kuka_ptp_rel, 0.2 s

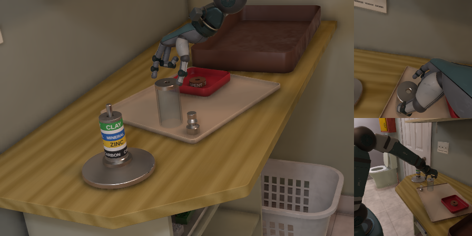R joints 3 15 112 8 42, 647 1 126, 28 39 -88, 81 -58 0, 48, tips 15 4 124, 15 90 126, 6 43 74. Torso joints 530. Base. Camera 374 1159 565, 20 -89 -42, -98 -17 -10

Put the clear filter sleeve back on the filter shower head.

PTP_REL {A1 0.06, A2 1.35, A3 0.89, A4 -2.26, A5 -0.04}
GRIP(48.3)
